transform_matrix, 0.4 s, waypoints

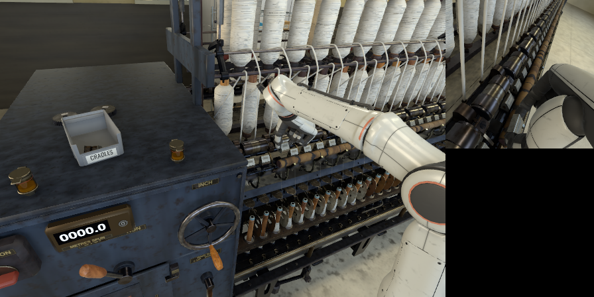R 385 -476 1213, 19 -17 -97, -68 -74 -1, 16, tips 21 40 177, 21 92 178, 10 64 89, -15 60 80, -31 60 72. Camera 335 329 1692, 29 -78 -55, -93 -37 4
matrix: 0.712 -0.675 0.194 0.385 -0.655 -0.738 -0.165 -0.476 0.255 -0.010 -0.967 1.213; gripper: 0.016; thumb: 0.021 0.040 0.177; index: 0.021 0.092 0.178; middle: 0.010 0.064 0.089; ring: -0.015 0.060 0.080; little: -0.031 0.060 0.072

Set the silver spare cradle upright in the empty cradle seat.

matrix: 0.681 -0.710 0.177 0.376 -0.687 -0.704 -0.182 -0.492 0.254 0.003 -0.967 1.203; gripper: 0.000; thumb: 0.022 0.057 0.173; index: 0.024 0.075 0.174; ring: -0.015 0.061 0.080
